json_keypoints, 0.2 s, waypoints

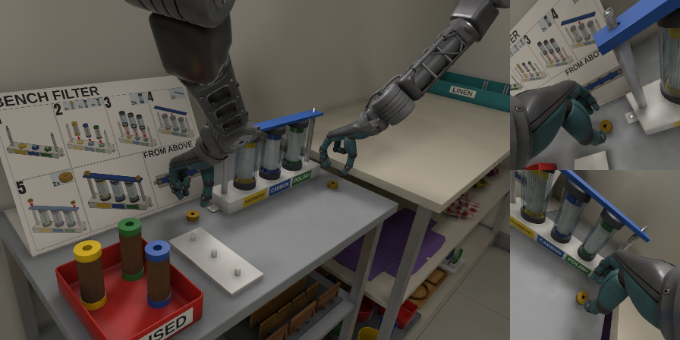R 154 -203 66, 1 0 -100, 100 1 1, 42, tips 15 19 124, 23 76 125, 6 76 125, -10 41 65. L 258 186 58, 0 0 -100, -99 -17 0, 43, tips 15 -17 124, 24 -75 125, 6 -75 125, -10 -40 65. Base. Camera -324 630 487, 61 -66 -44, -70 -71 9
{"right": {"points": [152.6, -202.0, 185.8, 122.4, -202.9, 65.6, 184.9, -202.3, 66.1], "thumb": [15.0, 18.8, 124.3], "index": [23.3, 76.4, 125.3], "middle": [6.1, 76.0, 125.1], "ring": [-9.8, 40.6, 65.4]}, "left": {"points": [258.7, 187.1, 178.0, 227.5, 181.1, 58.1, 289.5, 191.9, 57.9], "thumb": [15.3, -16.9, 124.0], "index": [23.7, -74.7, 124.8], "middle": [5.9, -75.0, 124.7], "ring": [-10.0, -40.3, 65.3]}, "base": [0.0, 0.0, 0.000]}

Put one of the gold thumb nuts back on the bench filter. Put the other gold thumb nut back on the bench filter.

{"right": {"points": [152.9, -201.8, 177.6, 121.0, -202.8, 57.3, 186.6, -202.1, 57.8], "thumb": [15.0, 16.1, 124.2], "index": [23.3, 77.5, 125.2], "middle": [6.1, 77.1, 125.0], "ring": [-10.4, 40.5, 65.6]}, "left": {"points": [257.8, 186.7, 177.9, 225.0, 180.4, 58.0, 289.9, 191.7, 57.8], "thumb": [15.3, -16.0, 124.4], "index": [23.5, -77.6, 125.3], "middle": [5.9, -77.1, 125.0], "ring": [-9.9, -40.3, 66.4]}, "base": [0.0, -0.1, 0.000]}
